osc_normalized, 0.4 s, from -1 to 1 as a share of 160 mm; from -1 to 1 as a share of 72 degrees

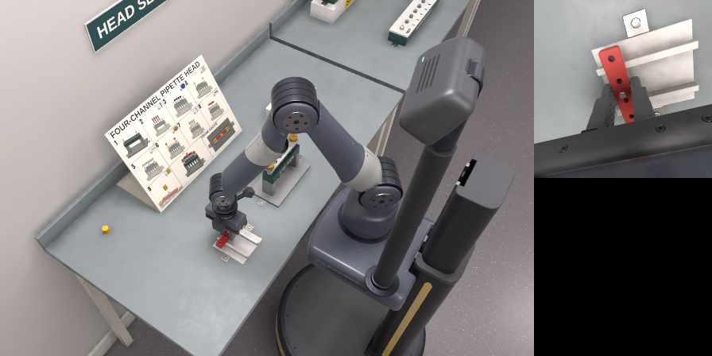R 386 233 24, 0 0 -100, -100 -1 0, 22. Base. Camera -111 793 1262, 33 -51 -79, -84 -55 1

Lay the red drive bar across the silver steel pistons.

[-0.001, -0.008, 0.071, 0.000, 0.000, 0.000, 0.99, 0.000, 0.000, 0.000]
